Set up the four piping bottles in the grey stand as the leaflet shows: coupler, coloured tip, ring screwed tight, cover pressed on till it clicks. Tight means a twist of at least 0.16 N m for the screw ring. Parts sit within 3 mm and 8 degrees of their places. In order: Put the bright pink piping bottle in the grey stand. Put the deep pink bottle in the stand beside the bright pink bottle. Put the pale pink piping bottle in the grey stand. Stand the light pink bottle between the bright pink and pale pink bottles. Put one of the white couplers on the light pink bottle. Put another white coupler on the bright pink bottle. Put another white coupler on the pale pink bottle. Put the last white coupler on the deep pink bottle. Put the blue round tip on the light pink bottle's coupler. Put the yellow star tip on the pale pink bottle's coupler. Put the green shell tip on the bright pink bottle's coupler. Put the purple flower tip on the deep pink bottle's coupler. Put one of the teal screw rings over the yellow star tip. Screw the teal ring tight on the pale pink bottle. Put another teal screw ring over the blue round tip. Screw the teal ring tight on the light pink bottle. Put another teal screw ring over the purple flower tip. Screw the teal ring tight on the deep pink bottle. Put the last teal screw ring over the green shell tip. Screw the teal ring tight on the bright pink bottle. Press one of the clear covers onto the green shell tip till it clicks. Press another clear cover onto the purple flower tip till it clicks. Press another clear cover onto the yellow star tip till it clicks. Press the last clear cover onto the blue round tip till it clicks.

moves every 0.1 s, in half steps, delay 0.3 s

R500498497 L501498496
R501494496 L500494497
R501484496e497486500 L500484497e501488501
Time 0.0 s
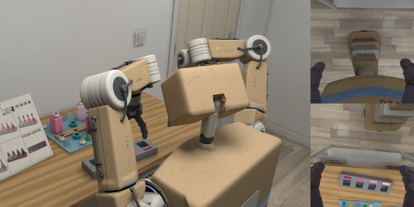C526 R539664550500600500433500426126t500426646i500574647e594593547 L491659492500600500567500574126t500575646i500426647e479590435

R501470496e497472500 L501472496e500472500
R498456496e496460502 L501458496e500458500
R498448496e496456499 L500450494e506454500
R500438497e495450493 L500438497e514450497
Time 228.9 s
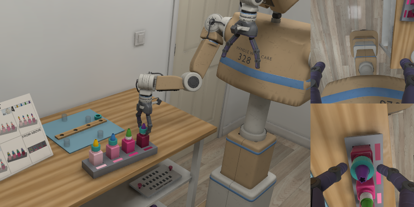C526 R503715613500600500559500419051t500466646i500533647e556663639 L590609570500600500429500571126t500575646i500426647e649538558

R503496500500388503500e499502504
R503496500500396500500e499502504
R504496501500430500500
hold
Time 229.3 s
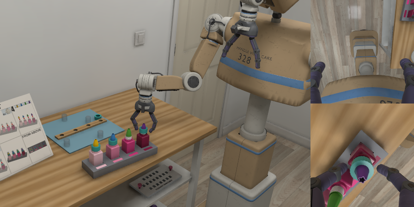C526 R503715613500600500599500486051t500466646i500533647e556663640 L590609570500600500429500571126t500575646i500426647e649538557

hold
R503496500
R503496500500500500500t500505500i500495500
R501496499
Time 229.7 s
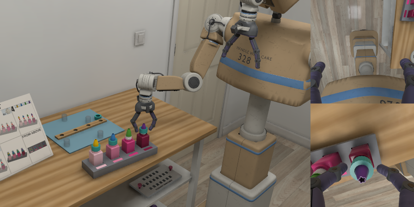C526 R503715613500600500594500535051t500466646i500533647e557664640 L590609570500600500429500571126t500575646i500426647e649538558

Rt500505500i500495500
Rt500506500i500495500
Rt500506500i500495500
Rt500506500i500495500
Rt500505498i500493498
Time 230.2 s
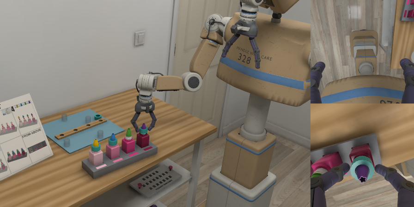C526 R503715613500600500594500535042t500471646i500529647e556663640 L590609570500600500429500571126t500575646i500426647e649538558

Rt500514495i500479493
Rt500523490i500466485
Rt500526489i500462482
R503494500500508500500t500526489
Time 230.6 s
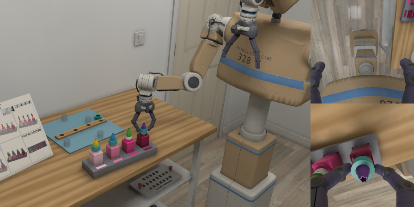C526 R503715613500600500594500535035t500475646i500526647e556663640 L590609570500600500429500571126t500575646i500426647e649538558

R503494500500544500500
R501496501500584500500
R503496500499606501500
R504496501499612501500
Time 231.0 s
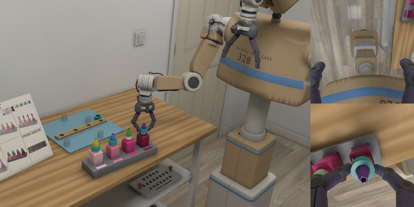C526 R503715613500600500595500531032t500476645i500525646e556663640 L590609570500600500429500571126t500575646i500426647e649538558

R504496501500610500500
R503496500500610500500
R503496500501610501500
R503496500501612501500
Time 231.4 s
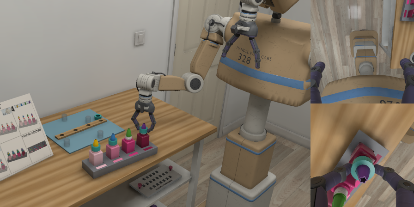C526 R503715613500600500591500457032t500476645i500525646e558666643 L590609570500600500429500571126t500575646i500426647e649538558

R503496500500612500500
R503496500499610501500
R504496501499612501500
R504496501500612500500
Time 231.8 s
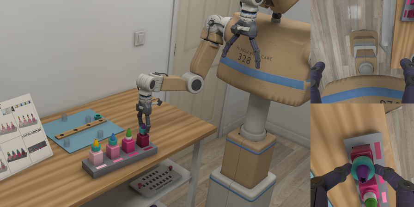C526 R503715613500600500534500406032t500476645i500525646e559667646 L590609570500600500429500571126t500575646i500426647e649538558

R501496501500612500500
R501496501500612500500
R503496500500612500500
R503496500501614501500
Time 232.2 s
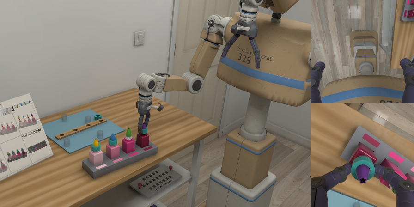C526 R503715613500600500456500410032t500476645i500525646e559668649 L590609570500600500429500571126t500575646i500426647e649538558

R503496500501610501500
R503496500500612500500
R503496500499612501500
R503496500500612503500
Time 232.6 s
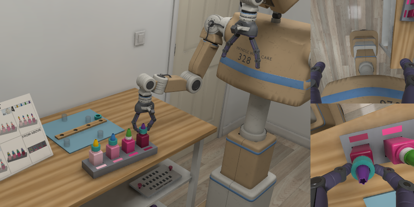C526 R503715613500600500405500469032t500476645i500525646e558668652 L590609570500600500429500571126t500575646i500426647e649538558

R504496501501612501500
R501496501500612500500
R503496500500614500500
R503496500500614500500
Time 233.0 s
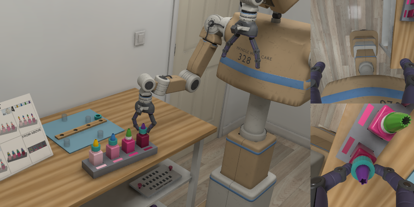C526 R503715613500600500411500545032t500476645i500525646e556668653 L590609570500600500429500571126t500575646i500426647e649538558

R504496501501612501500
R504496501501610501500
R501496501501612501500
R503496500500612500500
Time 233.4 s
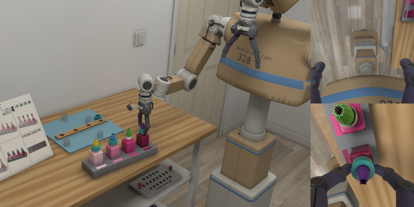C526 R503715613500600500471501596032t500476645i500525646e553667654 L590609570500600500429500571126t500575646i500426647e649538558

R503496500500610500500
R503496500500612500500
R504496501501612501500e490490491
R504496501501604501500
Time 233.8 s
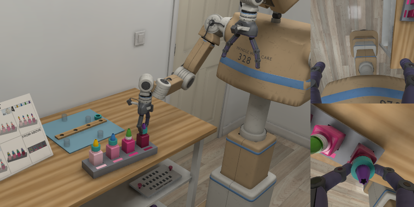C526 R503715613500600500547500588032t500476645i500525646e549665654 L590609570500600500429500571126t500575646i500426647e649538558

R503496500500568500500
hold
hold
hold
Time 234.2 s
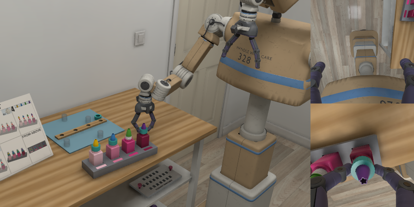C526 R503716613500600500595500532032t500476645i500525646e547663653 L590609570500600500429500571126t500575646i500426647e649538557

R503494503500496500500t500513496i500480493
R504494501500486500500t500501500i500499500
R504496501500448500500t500498500i500502500
R503496500500406500500t500496500i500504500
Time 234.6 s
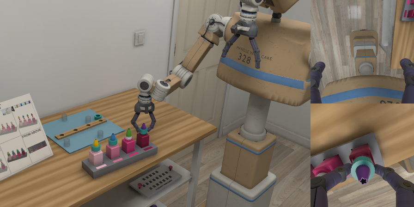C526 R503716613500600500596500527032t500476645i500525646e546662652 L590609570500600500429500571126t500575646i500426647e649538557

R503496500500384500500t500492500i500507500
R506496500499382501500t500492500i500506500
R506496500499382501500t500495500i500504500
R503496500499382501500
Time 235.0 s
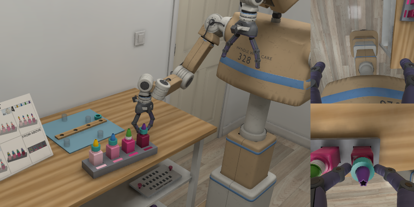C526 R503715613501600500574499567039t500473646i500528646e548663653 L590609570500600500429500571126t500575646i500426647e649538557

R503498500500384500500
R503498500500384500500
R503496500500380500500
R503496500499380499500
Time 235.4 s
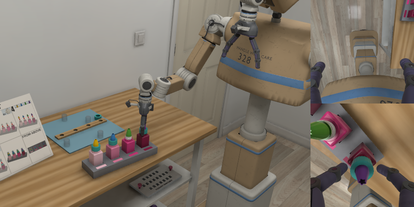C526 R503715613500600500500500600050t500466646i500533646e552666654 L590609570500600500429500571126t500575646i500426647e649538557

R504496501499382499500
R504496501499382501500
R503496500499384501500
R503498500500380500500
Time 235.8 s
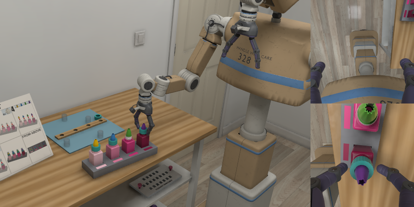C526 R503715613501600500425500566050t500466646i500533646e555667653 L590609570500600500429500571126t500575646i500426647e649538557

R503496500500382500500
R503496500500382500500
R503496500500380500500
R503496500500382500500
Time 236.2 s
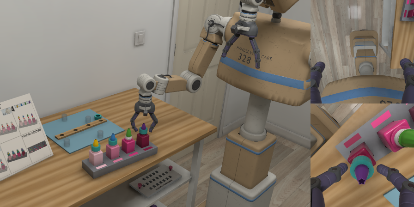C526 R503715613500600500401500488050t500466646i500533646e558668652 L590609570500600500429500571126t500575646i500426647e649538557

R503496500500382500500
R504498498500382500500
R503498500500382500500
R503496500500382500500
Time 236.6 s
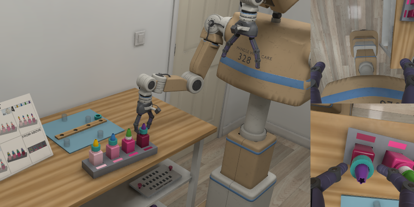C526 R503715613500600500443500418050t500466646i500533646e559668650 L590609570500600500429500571126t500575646i500426647e649538557

R503496500501382499500
R503496500501384499500
R504496501500380500500
R504496501500382500500e488486478
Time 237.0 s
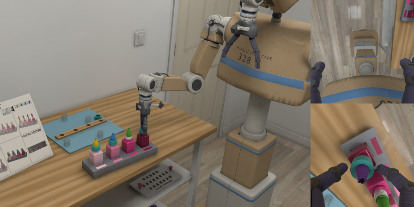C526 R503715613500600500524500403050t500466646i500533646e559667647 L590609570500600500429500571126t500575646i500426647e649538557

R504496501500380500500
R503496500500382500500
R503496500500380500500
R503496500500390500500e490494496
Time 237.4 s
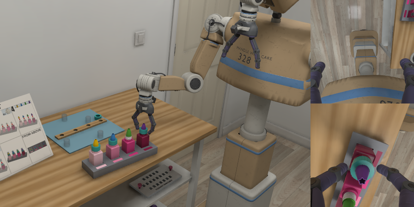C526 R503716613500600500588500453050t500466646i500533646e558665644 L590609570500600500429500571126t500575646i500426647e649538557

R503494500500428500500
R504496501500470500500
hold
hold
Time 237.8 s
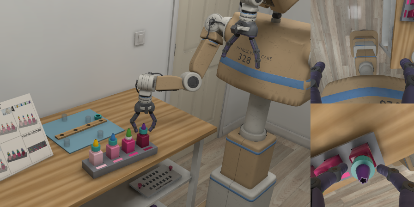C526 R503715613500600500595500531050t500466646i500533646e556663640 L590609570500600500429500571126t500575646i500426647e649538557

Rt500505500i500495500
hold
R503496503t500505500i500495500
Rt500505500i500495500
Rt500505500i500495500
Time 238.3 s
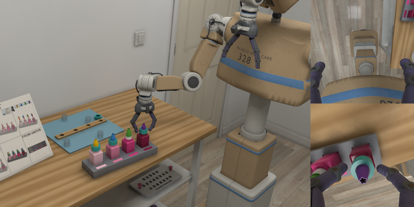C526 R503715613500600500593500536049t500467646i500532647e556663640 L590609570500600500429500571126t500575646i500426647e649538557

Rt500505500i500495500
Rt500501500i500499500
Rt500510497i500485495
Rt500519492i500471488
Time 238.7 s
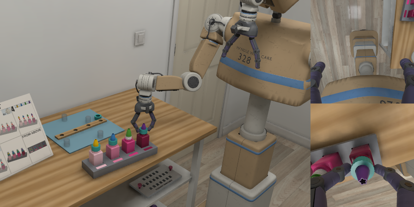C526 R503715613500600500593500536036t500474646i500527647e556663640 L590609570500600500429500571126t500575646i500426647e649538557

Rt500526489i500463482
R503496500500508500500i500464483
R504496501501546501500i500463483
R504496501501588501500
R503496500500612500500
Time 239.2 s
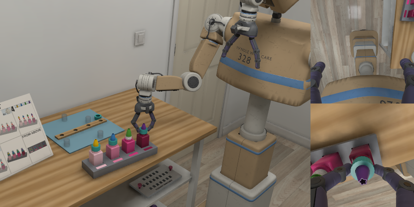C526 R503716613500600500593500536032t500476645i500525646e556663641 L590609570500600500429500571126t500575646i500426647e649538557

R503496500499616501500
R503496500499614501500
R503496500500618500500
R503496500500618500500
